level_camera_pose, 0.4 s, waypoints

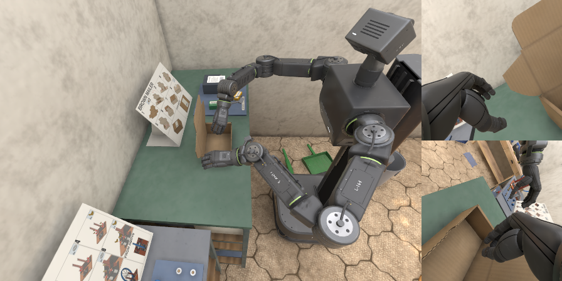R -29 709 682, -31 95 2, -7 0 -100, 7, tips 12 29 105, 18 49 107, 3 49 107, -12 51 104, -26 51 94. L -62 676 482, -43 87 24, 90 44 1, 44, tips 12 -11 105, 18 -68 106, 4 -68 106, -10 -68 103, -23 -70 91. Base. Camera 844, -7 75 66, 100 10 0
R493677420469595502493500400007t500500500i500500500m500500500r500500500l500500500 L485669370457587524590544501044t500500500i500500500m500500500r500500500l500500500 B500500500

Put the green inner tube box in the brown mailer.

R495677451469595502493500400075t500466499i499534499m501535499r502533498l502531495 L485669371457587524590544500045 B500499500
